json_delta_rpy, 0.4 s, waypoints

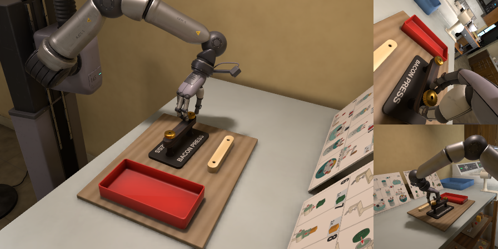R 503 -149 92, 1 0 -100, -50 -87 -1, 34, tips 13 16 105, 20 63 105, 5 63 106, -8 34 55. Base. Camera 682 -906 559, -21 81 -54, 97 26 3

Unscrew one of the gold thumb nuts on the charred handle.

{"arm": {"position": {"x": -1.1, "y": -0.7, "z": 0.1}, "rotation": {"roll": -0.4, "pitch": 0.4, "yaw": -13.6}, "thumb": {"thumb_x": -0.1, "thumb_y": 0.1, "thumb_z": 0.0}, "index": {"index_x": 0.0, "index_y": 0.1, "index_z": 0.0}, "middle": {"middle_x": 0.0, "middle_y": -0.2, "middle_z": 0.0}, "ring": {"ring_x": 0.0, "ring_y": -0.1, "ring_z": -0.5}}, "base": {"forward": 0.0, "left": 0.2, "turn_left": 0.0}}
